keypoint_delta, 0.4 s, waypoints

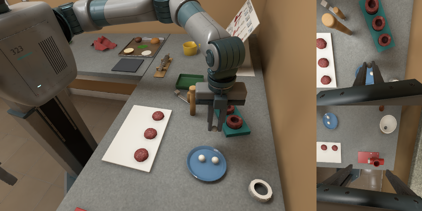R -297 239 62, 0 100 0, -40 0 -92, 128. L 131 467 381, 0 100 0, 99 0 -17, 20. Base. Camera 1420, -8 67 73, 99 12 0

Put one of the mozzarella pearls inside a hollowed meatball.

R500500500500500500500500500 L563479664494500497504500502 B500500500
